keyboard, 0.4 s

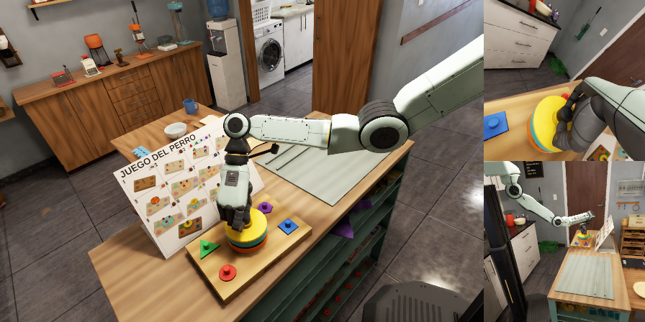R -74 581 504, 0 100 0, -29 0 -96, 16, tips 23 31 129, 23 80 131, 8 53 90, -13 48 79. Base. Camera 1590, -8 59 80, 99 13 0

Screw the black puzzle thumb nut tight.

> e4 x6 thumb 0 4 -1 index 1 -4 -3 middle 0 -1 -4 ring 0 0 -5
